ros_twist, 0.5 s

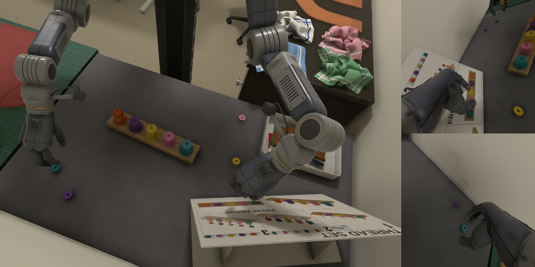R 576 -214 74, 4 0 -100, 100 1 4, 40, tips 15 19 124, 24 74 126, 6 74 125, -10 41 66, -21 39 59. L 599 306 147, -11 2 -99, -64 76 8, 14, tips 15 -26 125, 15 -67 125, 6 -43 74, -10 -40 66, -21 -39 59. Base. Camera 819 173 740, -50 1 -87, -14 99 9

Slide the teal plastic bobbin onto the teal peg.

right_twist: {linear: {x: 0.052, y: -0.038, z: -0.095}, angular: {x: 0.00, y: 0.01, z: -0.01}}
right_gripper: {position: 0.040}
right_thumb: {thumb_x: 0.000, thumb_y: 0.000, thumb_z: 0.000}
right_index: {index_x: 0.000, index_y: 0.000, index_z: 0.000}
right_middle: {middle_x: 0.000, middle_y: 0.000, middle_z: 0.000}
right_ring: {ring_x: 0.000, ring_y: 0.000, ring_z: 0.000}
right_little: {little_x: 0.000, little_y: 0.000, little_z: 0.000}
left_twist: {linear: {x: 0.000, y: 0.000, z: 0.000}, angular: {x: 0.00, y: 0.00, z: 0.00}}
left_gripper: {position: 0.014}
left_thumb: {thumb_x: 0.000, thumb_y: 0.000, thumb_z: 0.000}
left_index: {index_x: 0.000, index_y: 0.000, index_z: 0.000}
left_middle: {middle_x: 0.000, middle_y: 0.000, middle_z: 0.000}
left_ring: {ring_x: 0.000, ring_y: 0.000, ring_z: 0.000}
left_little: {little_x: 0.000, little_y: 0.000, little_z: 0.000}
cmd_vel: {linear: {x: 0.000, y: 0.000}, angular: {z: 0.000}}
